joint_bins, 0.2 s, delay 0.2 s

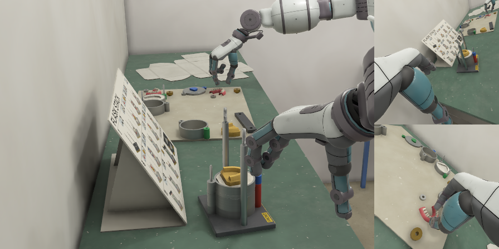R joints 139 104 -120 92 102 -46 -30, 534 -751 61, 4 0 -100, 98 20 4, 11, tips 21 36 153, 23 80 155, 8 55 93. L joints 82 99 -53 107 134 -60 -47, 551 501 262, 3 -23 -97, -66 73 -19, 119, tips 22 14 152, 30 -130 154, 6 -130 154. Torso joints 453. Base. Camera 734 1163 620, -3 -93 -36, -100 4 -4

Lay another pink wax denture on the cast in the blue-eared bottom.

128 128 127 128 128 129 128 24 128 128 128 128 128 128 128 128 128 128 128 128 128 128 128 128 255 128 128 128 128 128 128 128 128 128 128 128 128 128
